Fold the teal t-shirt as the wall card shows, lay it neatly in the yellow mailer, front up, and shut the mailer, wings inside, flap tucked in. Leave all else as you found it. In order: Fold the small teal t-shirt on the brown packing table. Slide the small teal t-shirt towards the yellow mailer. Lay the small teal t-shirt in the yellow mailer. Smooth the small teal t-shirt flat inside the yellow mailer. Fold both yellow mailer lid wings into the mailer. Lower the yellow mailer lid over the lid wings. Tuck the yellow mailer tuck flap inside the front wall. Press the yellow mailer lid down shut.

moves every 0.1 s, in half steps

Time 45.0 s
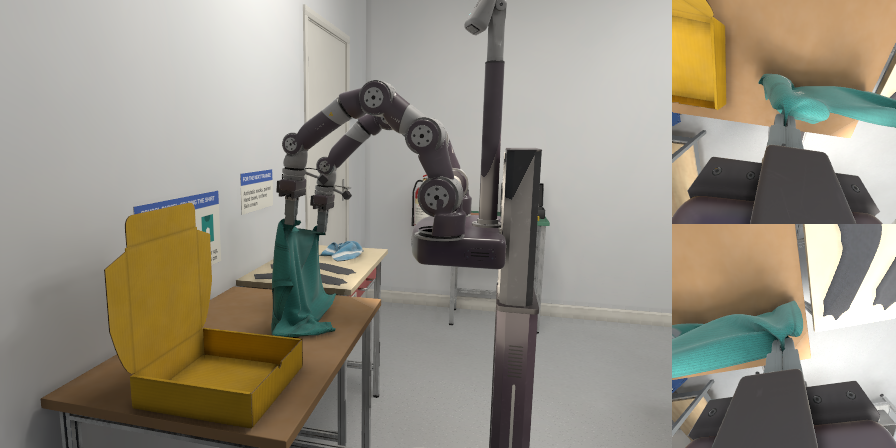C509 R487581698492600502529500596005e545481684 L466562622492600503529500596003e529473598

Re502506498 Le502506498
Re502506500 Le502508498
Re502506500 Le502508498
R502500500e502506500 L504498498e502508498
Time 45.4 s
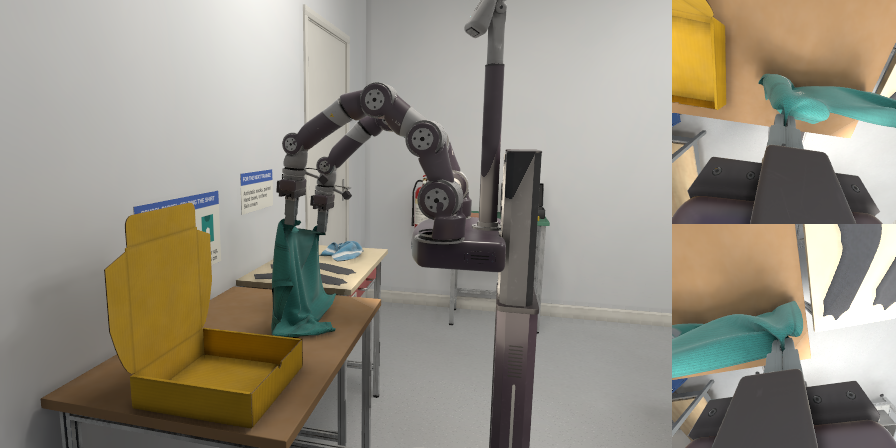C509 R487581698492600502529500596005e546482684 L466562622492600503529500596003e529474598

Re502506498 Le502506498
Re502506498 Le500506498
Re502506498 Le500506500
Re502506498 Le500508500
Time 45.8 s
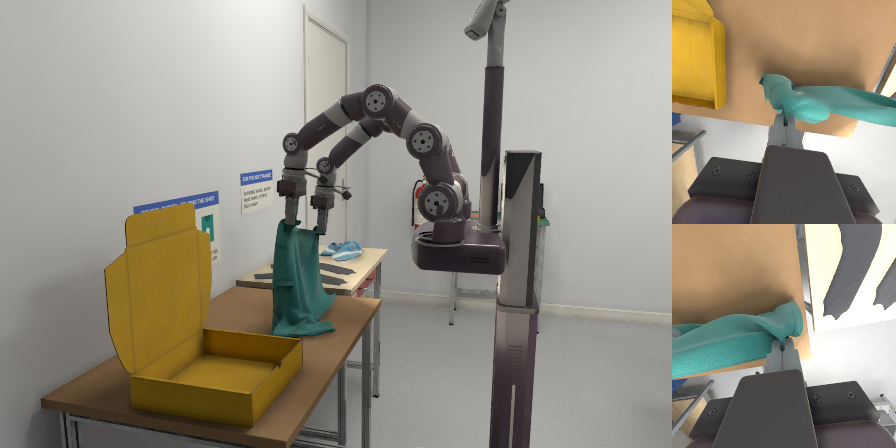C509 R487581698492600502529500596005e547483683 L466562622492600503529500596003e530475597

Re502504498 Le500506500
hold
hold
hold
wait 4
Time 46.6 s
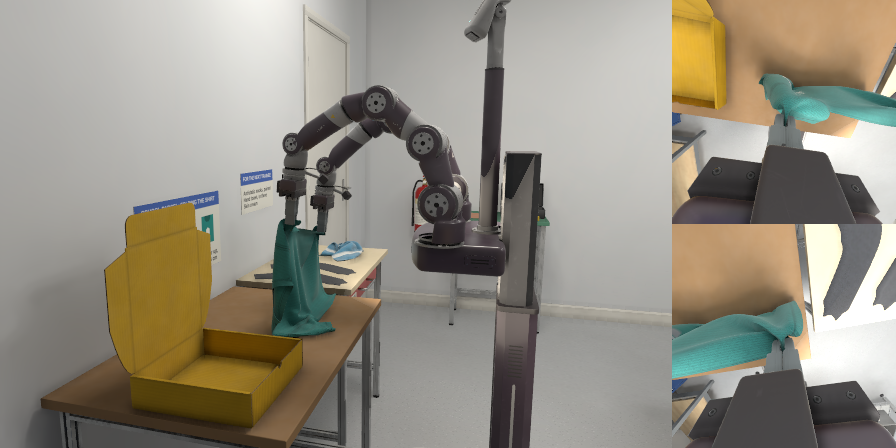C509 R487581698492600502529500596005e547483683 L466562622492600503529500596003e530476597

R506498500 L506498498 B502500500
R512498498 L510498496 B504500500
R516498496 L516500496 B507500500
R520500494 L520500494 B510500500
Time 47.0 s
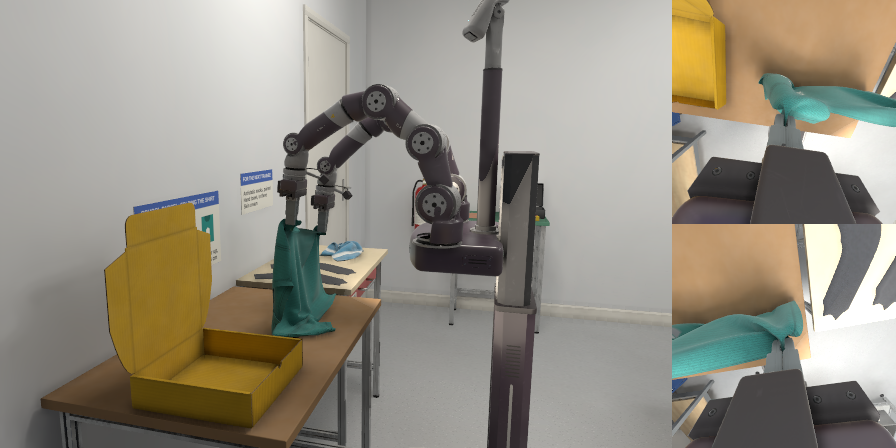C509 R487581698491600502529500596005e547482684 L467562622492600503529500596003e530475597

R524500492 L524498492 B512500500
R526498492 L526498492 B513500500
R530498492 L530498490 B514500500
R530498492 L530498490 B514500500
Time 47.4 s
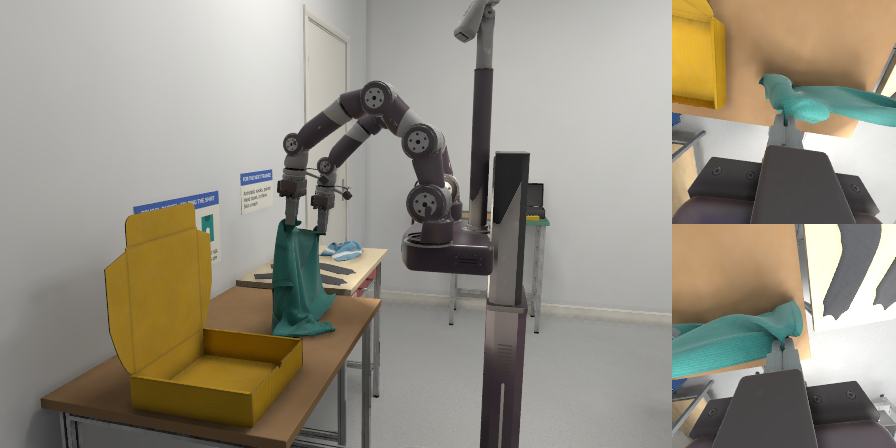C509 R487581698491600502529500596005e545480684 L467562622491600503529500596003e529473597

R528498492 L528498492 B514500500
R524498492 L524498492 B513500500
R520498494 L520498492 B510500500
R516498496 L516498494 B507500500
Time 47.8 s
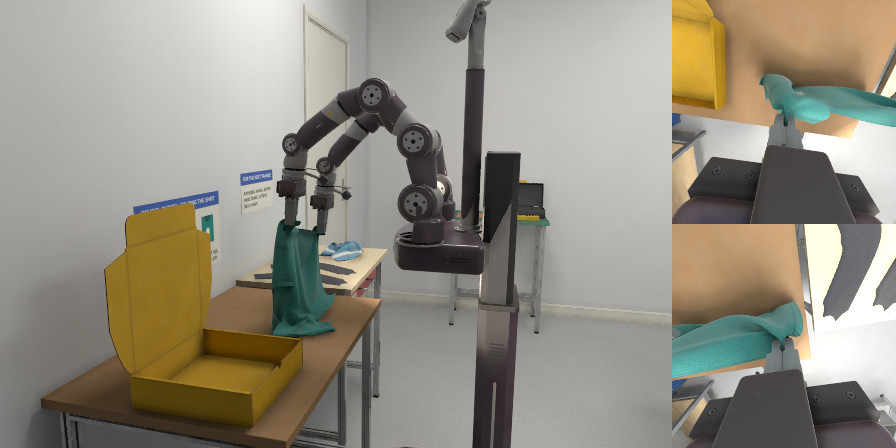C509 R487581698492600502529500596005e543478685 L466562622492600503529500596003e528471597

R512498496 L512496496 B504500500
hold
hold
hold
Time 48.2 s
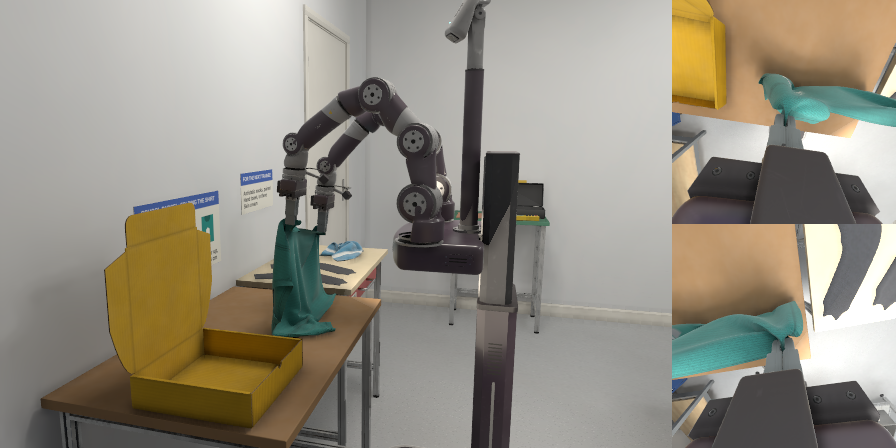C509 R487581698492600502529500596005e543478685 L466562622492600503529500596003e528471597

hold
hold
hold
hold
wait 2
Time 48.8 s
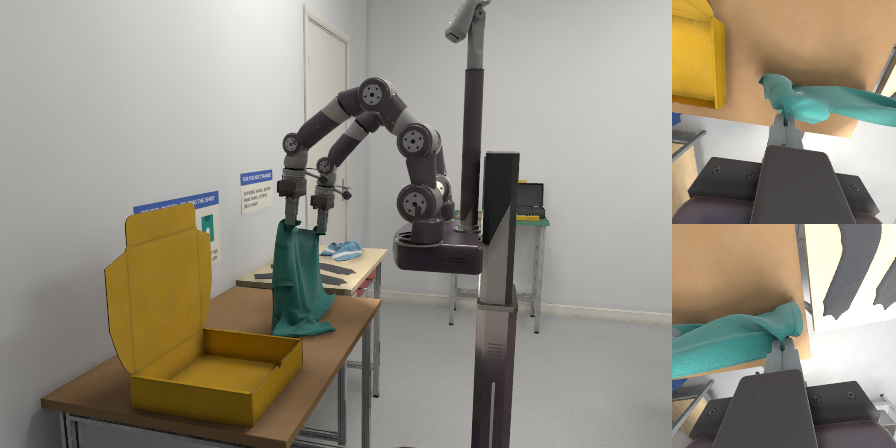C509 R487581698492600502529500596005e543478685 L466562622492600503529500596003e528471597

hold
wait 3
R498502500e502512500 L498502500e500514500
R494506502 L494506502
R488510504500500502500 L488512504500500502500
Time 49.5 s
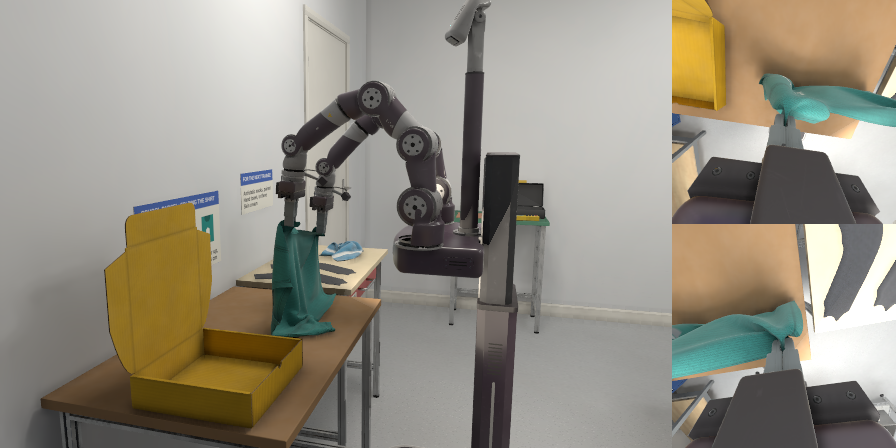C509 R486582698491600502529500596005e543480685 L465563622492600503529500596003e527473598

R484514506 L482514506
R480522506502500502500 L478522506500500502500
R476524508 L474524506502500504500
R472526508502500504500 L470530508
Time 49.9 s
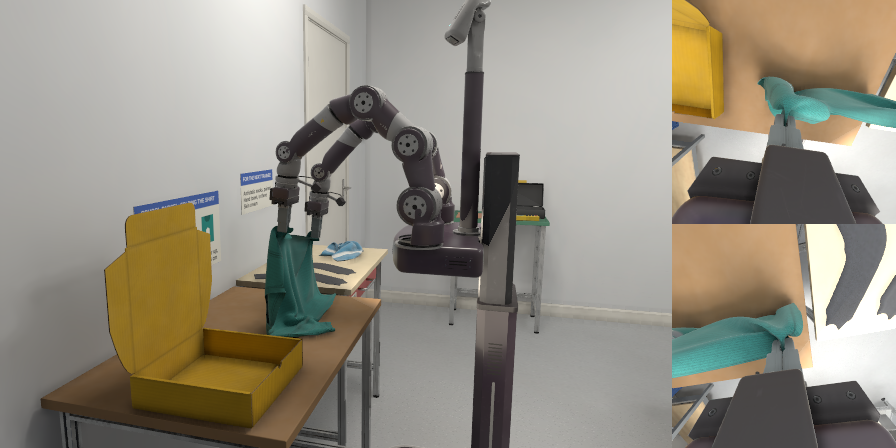C509 R480587700490599503529500596005e538483686 L460569624490599503529500596003e522476599

R468528510 L466532510502500504500
R468532510500500504500 L466532510500500504500
R468532512500500504500 L466532510500500506500
R468530512502500504500 L464534510
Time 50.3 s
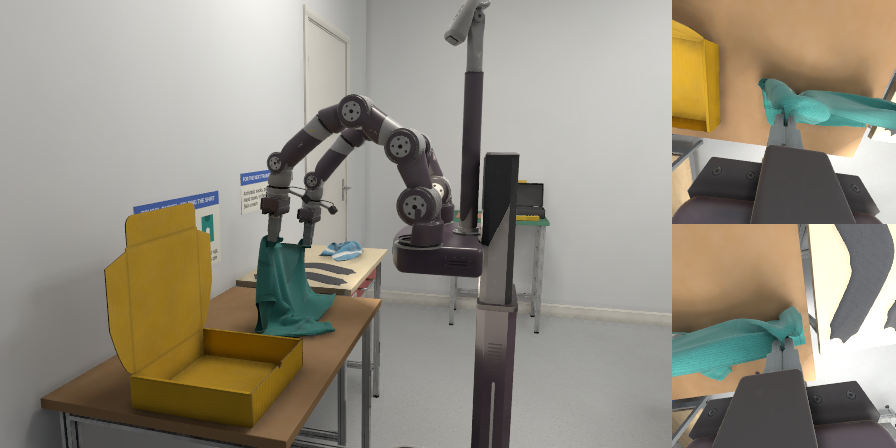C509 R473594702488599503529500596005e531489688 L452576626488599504530500596003e514481602

R468530510502500504500 L464534510502500504500
R468532510502500506500 L464532510502500504500
R468532510 L466532510502500506500
R468530510502500504500 L466532510
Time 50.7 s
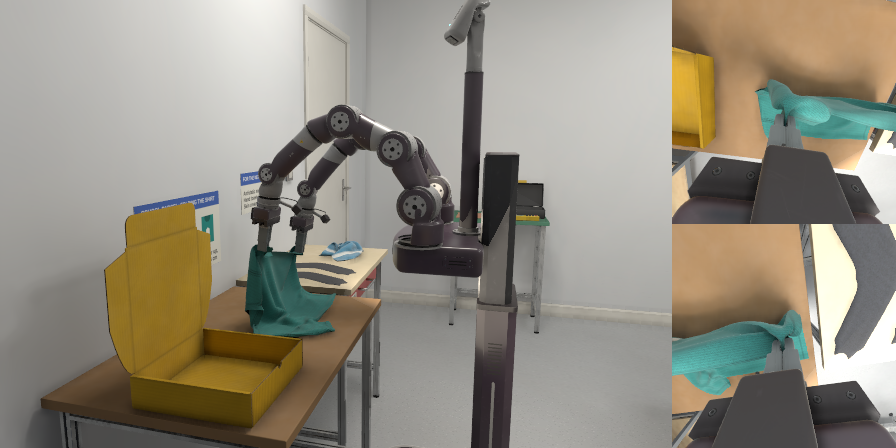C509 R465602704486599504529500596005e525497690 L444584629486599505530500596003e507487605

R468530510502500504500 L466534510500498504500
R466530510502500504500 L464534510502498504500
R466530512502500504500 L464532510502500506500
R468530510502500506500 L464532508
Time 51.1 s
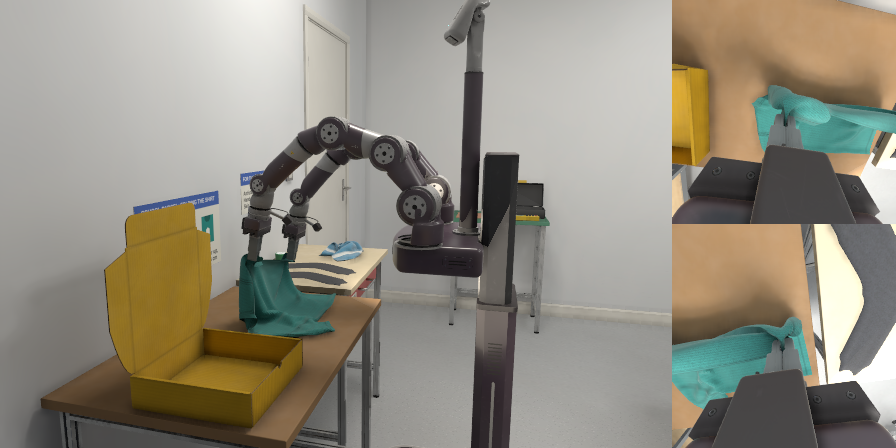C509 R458609707484599505529500596005e519505691 L435592631483598505529500596003e500495607

R468532510 L464532508500500504500
R468532510500500504500 L464532510502500506500
R468530510502500504500 L466532510
R468530510502500504500 L466532510502500504500
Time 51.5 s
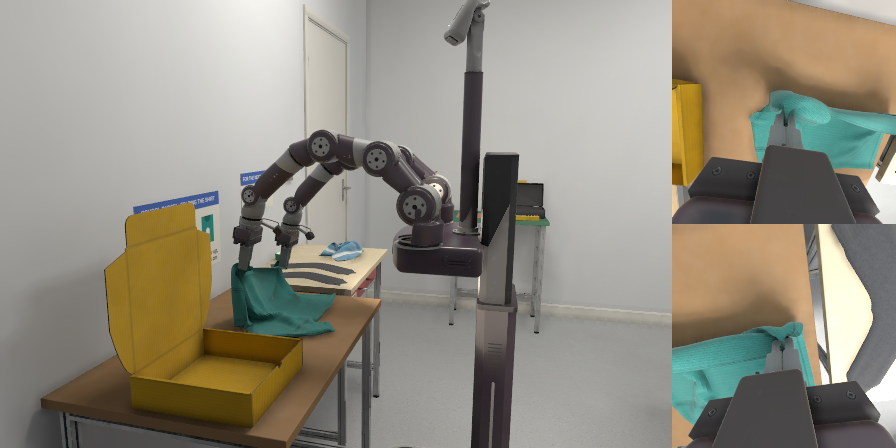C509 R450616709482598506529500596005e514514692 L427600633482598506529500596003e494504609

R468530510502500506500 L464532510
R466530512 L464534510500500506500
R468530510502500504500 L464532510
R470528510502500504500 L468530508502500504500
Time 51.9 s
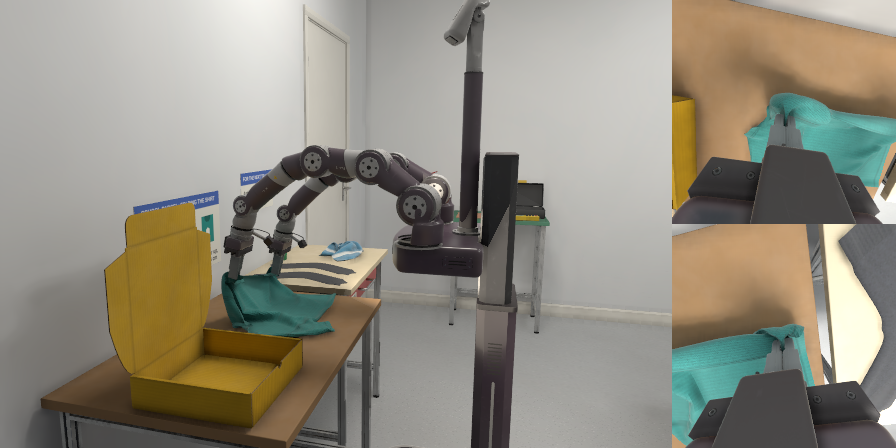C509 R443623711479598506529500596005e510524694 L419608635479598506529500596003e488514611

R474524508 L472526506502498504500
R478520506500500504500 L478520506
R484516504 L482516506500500504500
R488510504502500504500 L488512504
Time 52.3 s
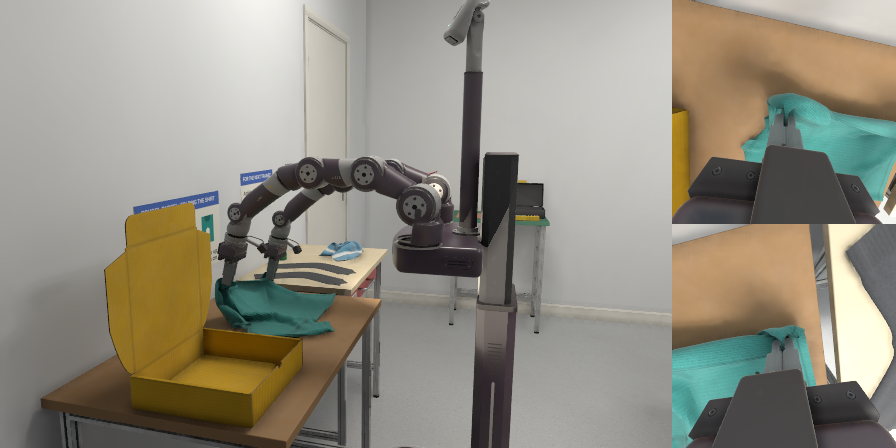C509 R438628712478597506529500596005e508533694 L414613637478597506529500596003e485522612

R492506504 L492508502
L496502500
R500498500
hold
hold
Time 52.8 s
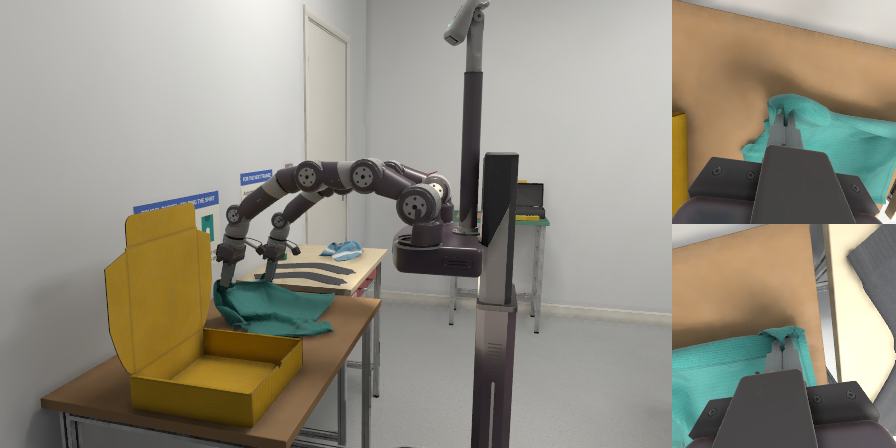C509 R437629713477597507529500596005e507535694 L413613637477597506529500596003e484524612

R502498500
L502498500
L502498500500500502500
L502496498498502502500
R504496498 L504494496494504504500
R504494498 L504492496490506506500
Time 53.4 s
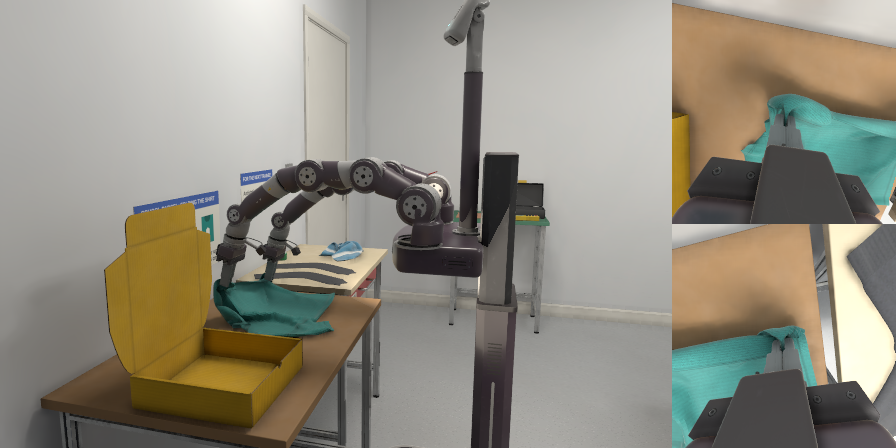C509 R437629713477597507529500596005e507535694 L413613637476597505530503595003e485524613

R502494498 L502492496486506506500
R502494496 L502492494482508508500
R504494496 L502492494480510510500
R504492496 L504490494480510510500
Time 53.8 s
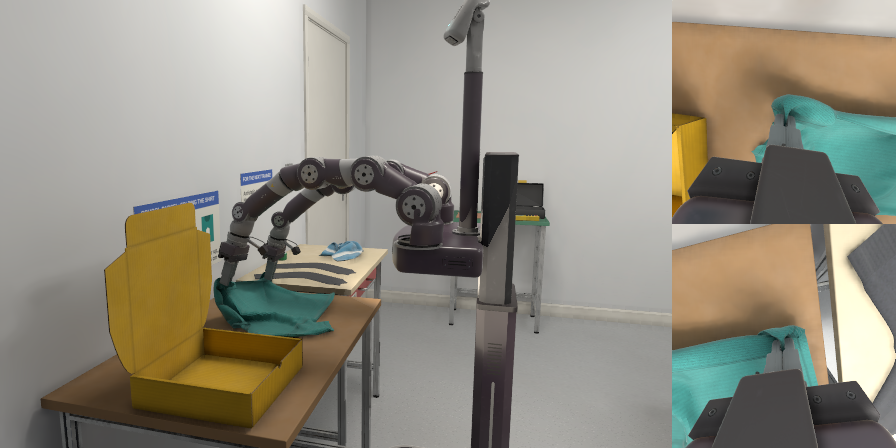C509 R437628712477597507529500596005e507534694 L413612636470595495536516592003e487522615

R504492496 L504490494480510510500
R504494496 L504490494480510510500
R504494496 L502490494480508510500
R504492496 L502490494480508510500
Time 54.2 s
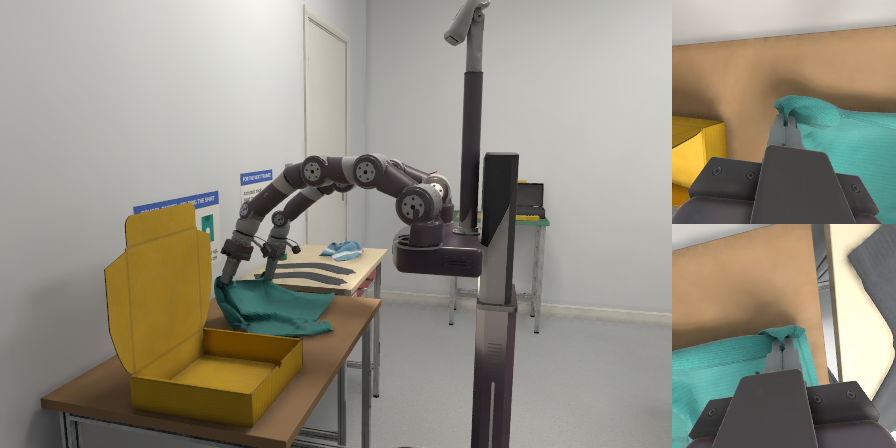C509 R437627711477597507529500596005e508533694 L413610635463592484541531586003e489521618

R504492498 L502490494480510508500
R504492498 L504490494478510508500
R504494496 L504490496480510510500
R502494496 L502488494480510510500
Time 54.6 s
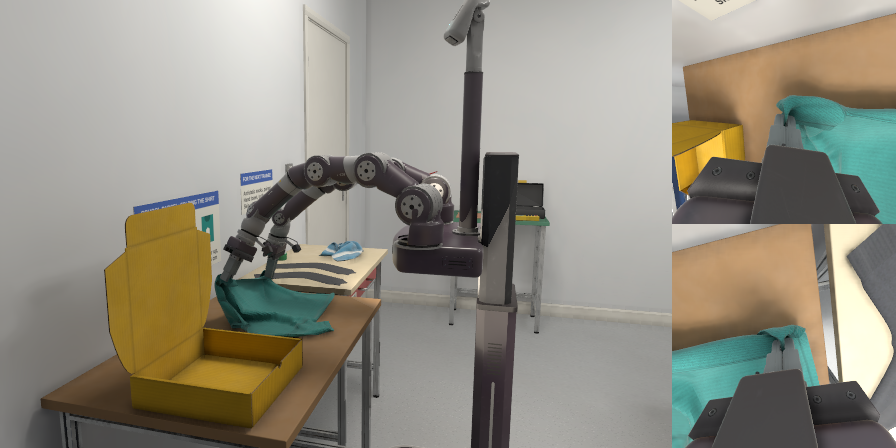C509 R437626711477597507529500596005e508531693 L413609634456586474545546577003e491521621

R502492496 L502488494480510510500
R504492496 L502490496480510510500
R504492496 L504490494480510510500
R502492496 L502488494480510510500
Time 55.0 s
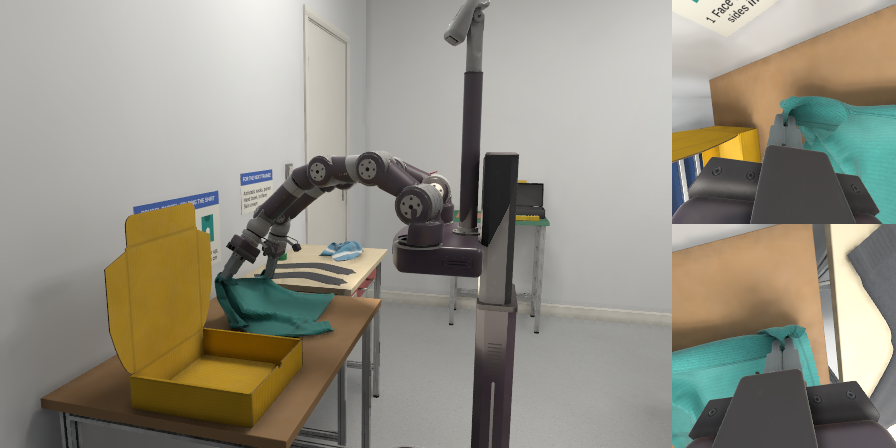C509 R438625710477597507529500596005e508530693 L413607633448578466547560565003e493521624

R502492496 L502490496482508508500
L502492496484506508500
R504496498 L504492496488506506500
R504496498 L504494498492504504500
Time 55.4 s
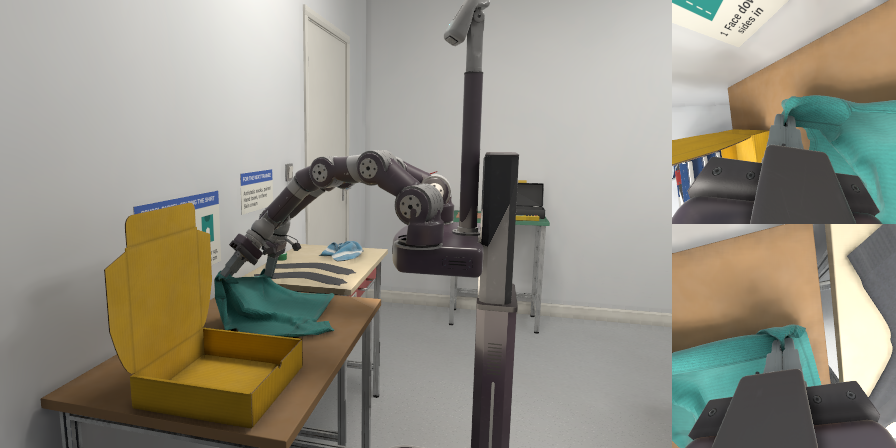C509 R438624710477597507529500596005e508529692 L414605633442571461547569555003e495522625

L502496498494502504500
hold
L502498498
hold
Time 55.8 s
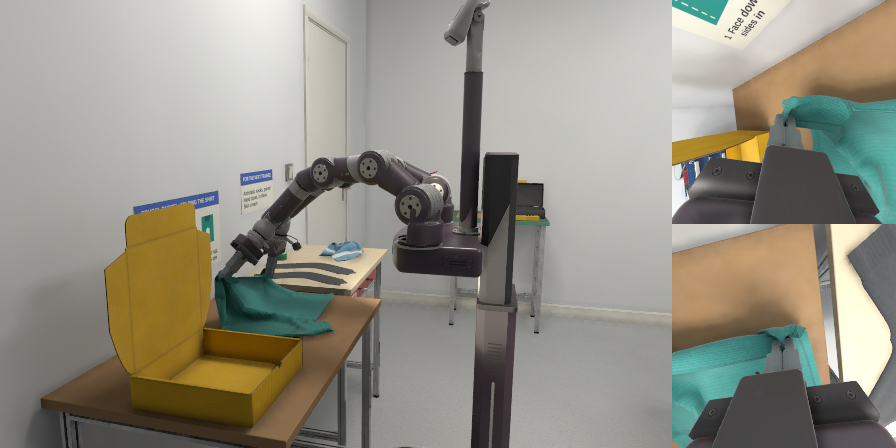C509 R438624710477597507529500596005e508529692 L414605632440569460547571553003e495523626

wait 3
L502498496
hold
hold
L502496498
hold
hold
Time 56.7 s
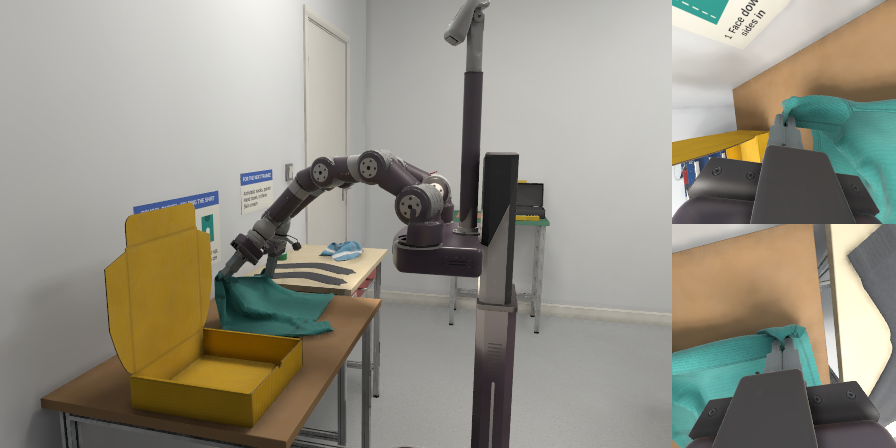C509 R438624710477597507529500596005e508529692 L414605632440569460547571553003e495522626

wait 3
R502498498 L504500498
R500502498 L504504498500498500500
R500504500 L502506498500494500500
R500506500 L502510496500494500500
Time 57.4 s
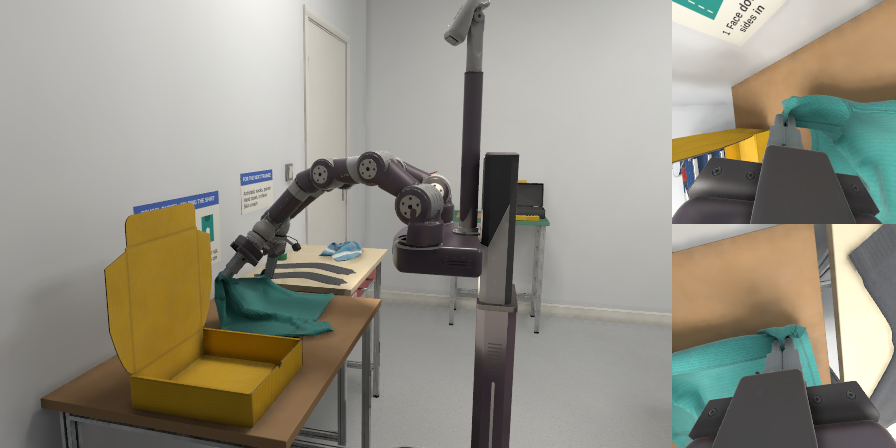C509 R437625710477597507529500596005e508530692 L414606632442570458545571554003e495524626

R498506500 L504512496500492500500
R498508500 L504514496498490498500
R500510500 L504518498498488498500
R500512502 L506520496498488500500
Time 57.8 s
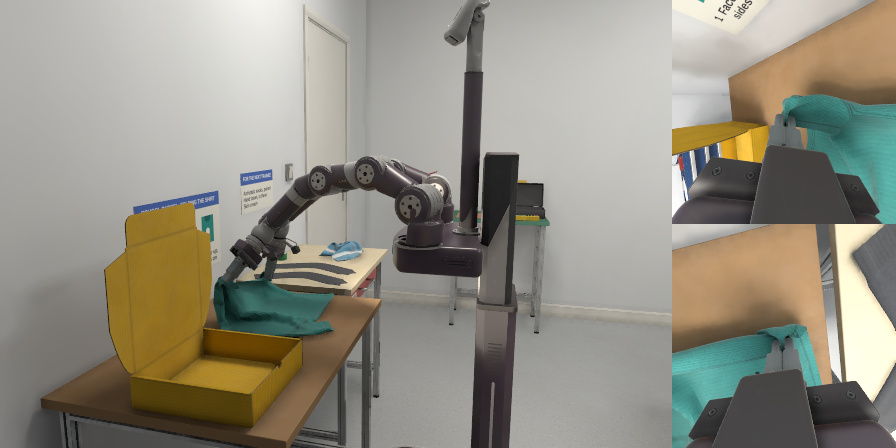C509 R437627710477597507529500596005e507533693 L414610632446570453542570557003e494529627

R500512502 L506520496500488500500
R502512500 L506518498500488500500
R502510498498500500500 L506516496498490500500
R502508498 L506510496498494500500
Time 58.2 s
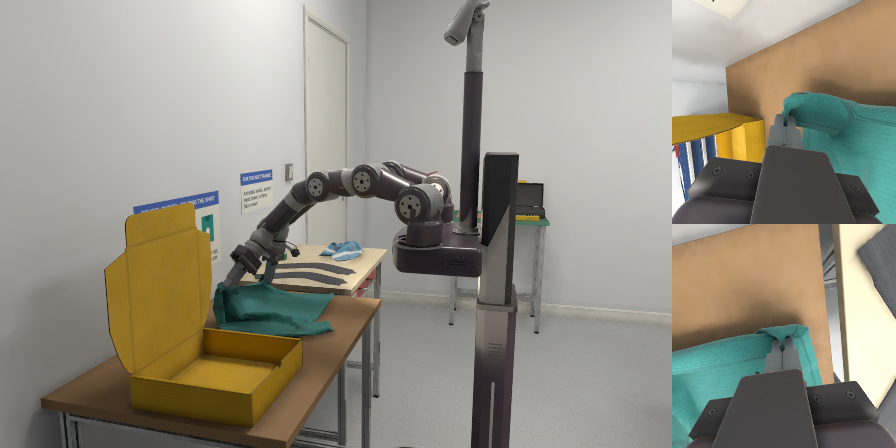C509 R436630710477597506529501596005e507536693 L415614631450570448538571560003e492533629

R502504500
hold
hold
hold
hold
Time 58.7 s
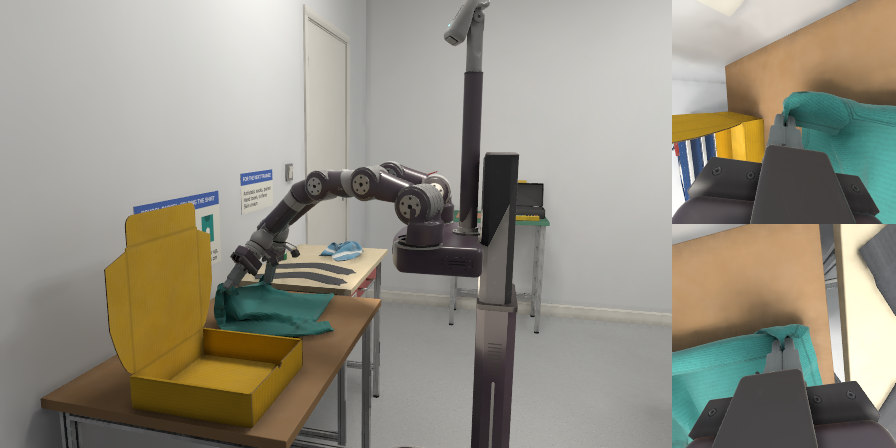C509 R436630710477597506529501596005e507536693 L415615631451570448537571560003e491533630

hold
R502500500 L504500496502500502500
L504502496
R504500500 L506506496504500502500
